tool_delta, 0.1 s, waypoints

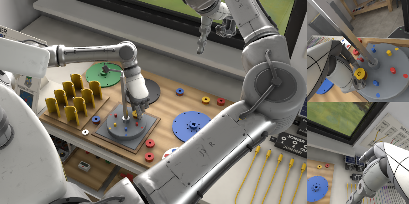R 170 613 838, 0 100 0, 80 0 60, 71, tips 9 -10 133, 17 108 136, 7 47 81, -11 43 72. L -66 1014 932, 0 100 -2, -43 2 90, 17, tips 15 -27 134, 16 -73 136, 7 -48 68, -11 -47 60. Camera 1086, 0 72 70, 100 0 0

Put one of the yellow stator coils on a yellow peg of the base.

R500500500500500500501t500500500i500505499m500500500r500500501 L500500500501500499503t499504500i500497500m500501501r500501500
